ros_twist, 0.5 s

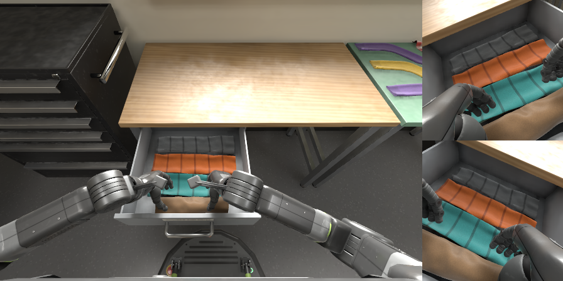R 285 5 728, -26 30 -92, 96 0 -28, 63, tips 15 8 124, 21 86 125, 4 86 125, -13 87 122, -28 88 109. L 284 141 728, -26 -31 -91, -96 0 28, 63, tips 15 -8 124, 21 -86 125, 4 -86 126, -13 -87 121, -28 -89 109. Base. Head 0 52. Camera 105 1 1322, 55 0 -84, 0 -100 0

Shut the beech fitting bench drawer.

right_twist: {linear: {x: 0.006, y: -0.002, z: 0.014}, angular: {x: -0.01, y: -0.03, z: 0.00}}
right_gripper: {position: 0.063}
right_thumb: {thumb_x: 0.000, thumb_y: 0.000, thumb_z: 0.000}
right_index: {index_x: 0.000, index_y: 0.000, index_z: 0.000}
right_middle: {middle_x: 0.000, middle_y: 0.000, middle_z: 0.000}
right_ring: {ring_x: 0.000, ring_y: 0.000, ring_z: 0.000}
right_little: {little_x: 0.000, little_y: 0.000, little_z: 0.000}
left_twist: {linear: {x: 0.006, y: 0.000, z: 0.013}, angular: {x: 0.01, y: -0.03, z: 0.00}}
left_gripper: {position: 0.056}
left_thumb: {thumb_x: 0.000, thumb_y: -0.008, thumb_z: 0.000}
left_index: {index_x: 0.000, index_y: 0.008, index_z: 0.000}
left_middle: {middle_x: 0.000, middle_y: 0.008, middle_z: 0.000}
left_ring: {ring_x: 0.000, ring_y: 0.008, ring_z: 0.000}
left_little: {little_x: 0.000, little_y: 0.010, little_z: 0.000}
cmd_vel: {linear: {x: 0.000, y: 0.000}, angular: {z: 0.000}}
head: {pan: 0.00, tilt: 0.00}
